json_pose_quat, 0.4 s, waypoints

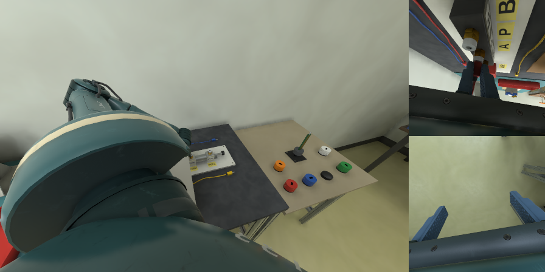R 274 -513 357, 0 0 -100, 0 100 0, 110. L 129 531 93, -52 47 -72, -68 -74 1, 13. Base. Head 55 41. Camera 77 67 586, 44 62 -65, 82 -57 0
{"right": {"position": [0.274, -0.513, 0.357], "rotation": [0.000, 0.000, 1.000, 0.001], "gripper": 0.110}, "left": {"position": [0.129, 0.531, 0.093], "rotation": [0.133, -0.863, 0.338, 0.351], "gripper": 0.013}, "base": [0.000, 0.000, 0.000], "head": [0.961, 0.708]}

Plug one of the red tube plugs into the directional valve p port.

{"right": {"position": [0.275, -0.511, 0.358], "rotation": [0.000, 0.000, 1.000, 0.000]}, "left": {"position": [0.128, 0.531, 0.091], "rotation": [0.128, -0.866, 0.340, 0.345], "gripper": 0.034}, "head": [0.959, 0.708]}
